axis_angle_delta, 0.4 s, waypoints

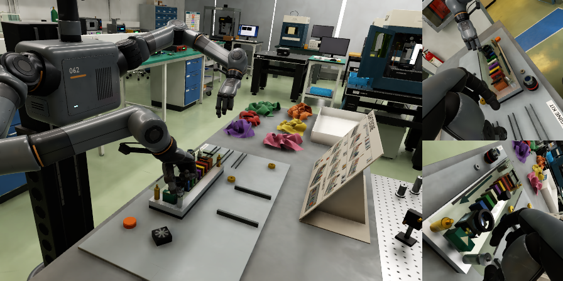R 545 -102 94, 35 -8 -93, -5 99 -11, 15, tips 17 24 108, 26 69 109, 6 44 75, -13 40 66. L 467 319 188, 0 0 -100, -18 98 0, 14, tips 17 -25 124, 25 -67 124, 6 -44 75, -13 -40 66. Base. Camera 888 -691 545, -38 83 -40, 89 44 7

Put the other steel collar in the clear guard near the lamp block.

right position: -3.0 5.2 2.5; rotation: 0.58 -0.57 0.58 4.7; gripper: 1.5; index: 0.0 -0.1 0.0; middle: 0.0 0.0 0.0; ring: 0.0 0.0 0.0
left position: 0.0 0.0 0.0; thumb: 0.0 0.0 0.0; index: 0.0 0.0 0.0; middle: 0.0 0.0 0.0; ring: 0.0 0.0 0.0
base: 0.0 0.0 0.0
